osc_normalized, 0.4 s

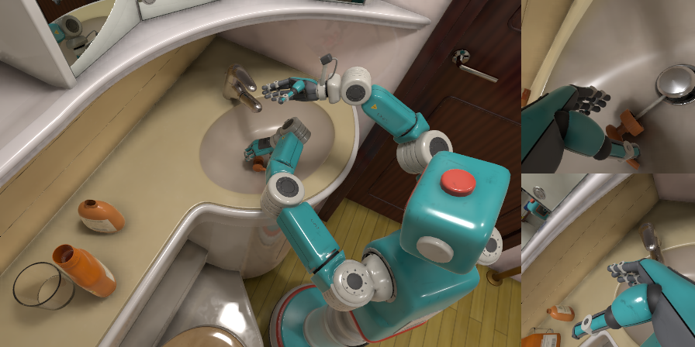R 439 187 1113, -15 98 -11, 88 8 -46, 63, tips 10 -8 81, 14 69 82, 3 70 83, -8 70 80, -19 69 68. L 485 171 806, 0 0 -100, -40 -92 0, 56, tips 10 3 82, 14 -64 82, 3 -63 82, -9 -64 81, -18 -64 70. Camera 6 412 1630, 44 -24 -87, -31 -94 10

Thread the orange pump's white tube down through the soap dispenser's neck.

[0.000, 0.000, 0.000, 0.000, 0.000, 0.000, -1.00, 0.000, 0.000, 0.000, 0.000, 0.000, 0.000, 0.000, 0.000, 0.000, 0.000, 0.000, 0.000, 0.000, 0.000, 0.000, -0.028, 0.002, -0.095, 0.022, 0.043, 0.014, -0.31, 0.001, -0.015, 0.001, 0.003, 0.010, 0.001, 0.000, -0.007, 0.000, 0.000, 0.003, 0.000, 0.000, -0.004, 0.003]
